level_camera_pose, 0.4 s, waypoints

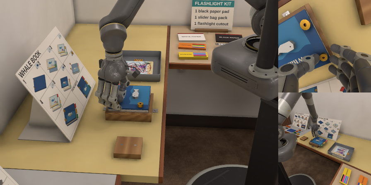R -94 724 1136, -1 100 0, -55 0 -83, 24, tips 0 -25 176, 30 22 178, 0 23 178, -30 22 178. Base. Camera 804, -1 52 85, 100 1 0
R477681534499600500445500417024t500500500i500500500m500500500r500500500 B500500500

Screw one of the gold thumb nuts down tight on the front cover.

R477681534500600500533500405023r500499500
